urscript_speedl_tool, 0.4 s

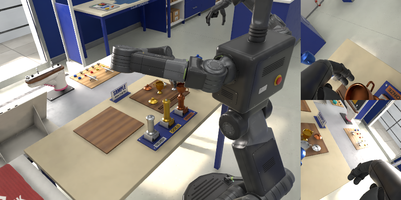R 381 550 1588, 0 100 1, -99 0 14, 69, tips 15 5 124, 23 89 126, 7 88 126, -10 40 66, -21 39 60. L 125 717 1165, 0 100 0, -83 -1 -55, 65, tips 15 -7 124, 23 -87 126, 6 -87 125, -10 -41 66, -21 -39 59. Base. Camera 926, -3 58 82, 100 6 0

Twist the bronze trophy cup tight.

speedl(in_tool([-0.001, 0.000, 0.001, 0.00, 0.00, 0.00]), a=5) # right
rq_move(71) # right
set_thumb([0.000, 0.000, 0.000]) # right
set_index([0.000, 0.000, 0.000]) # right
set_middle([0.000, 0.000, 0.000]) # right
set_ring([0.000, 0.000, 0.000]) # right
set_little([0.000, 0.000, 0.000]) # right
speedl(in_tool([0.002, -0.003, 0.026, -0.01, 0.00, -1.00]), a=5) # left
rq_move(84) # left
set_thumb([0.000, 0.000, 0.000]) # left
set_index([0.000, 0.000, 0.000]) # left
set_middle([0.000, 0.000, 0.000]) # left
set_ring([0.000, 0.002, 0.003]) # left
set_little([0.000, 0.000, 0.000]) # left
set_base([0.000, 0.000, 0.000])
